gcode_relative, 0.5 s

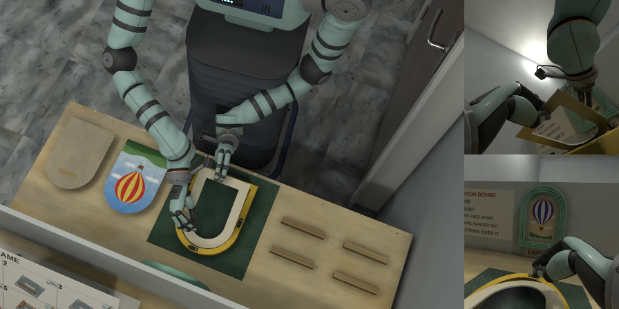R 599 20 71, 45 62 -64, 89 -27 36, 0, tips 12 36 103, 18 43 106, 3 41 105. L 456 43 77, 99 9 -15, -13 -20 -97, 0, tips 12 -35 103, 18 -43 105, 4 -45 105. Base. Camera 992 182 1577, -37 -8 -92, -28 96 3

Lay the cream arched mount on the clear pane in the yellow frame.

T1 G91 G1 X10.5 Y23.2 Z-41.6
T2 G91 G1 X-4.2 Y0.3 Z-33.7 A1.5 B15.1 C0.4 S0.0
T2 M100 (middle) 0.5 -0.7 1.3
